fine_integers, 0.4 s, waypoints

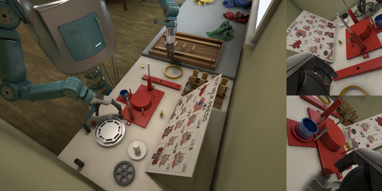R 407 -121 838, 13 -9 -99, 56 83 0, 96, tips 15 -12 123, 21 106 124, 4 104 125. L 378 362 931, 0 0 -100, -76 65 0, 61, tips 15 -9 125, 21 -84 125, 4 -84 125. Base. Camera 862 -243 1482, -49 39 -78, 68 73 -6
40669,-12127,83814,8788,28533,-747,9600,1499,-1187,12290,2063,10576,12397,433,10356,12540,37839,36220,93058,-13187,28511,-29,6055,1485,-871,12452,2097,-8436,12532,354,-8418,12532,0,0,0

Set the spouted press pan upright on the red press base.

41170,-12510,84013,9052,28530,-838,9600,1500,-1238,12273,2079,10551,12413,425,10629,12546,37847,35808,93557,-13186,28510,-29,5136,1485,-1571,12452,2097,-7836,12532,454,-7818,12532,-5,5,0
